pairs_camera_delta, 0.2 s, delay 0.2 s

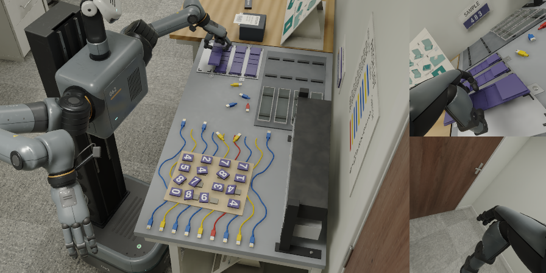R -289 226 1140, 0 68 73, 31 69 -65, 96, tips 17 -13 122, 29 106 123, 6 107 125, -18 107 121. L 55 -382 2061, 2 69 72, -100 0 3, 25, tips 17 -18 108, 27 -75 109, 6 -45 64, -13 -42 57. Base. Camera 1296, -1 -68 -73

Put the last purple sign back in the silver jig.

R: position x=+0 y=+0 z=+0 | L: position x=-35 y=+17 z=+29 rotation rx=-0.5 ry=-0.6 rz=+0.6 grip=-15 thumb thumb_x=+1 thumb_y=-6 thumb_z=-1 index index_x=-1 index_y=+6 index_z=-2 middle middle_x=+0 middle_y=+0 middle_z=+0 ring ring_x=+0 ring_y=+0 ring_z=+0 | base forward=+0 left=+0 turn_left=+0.0
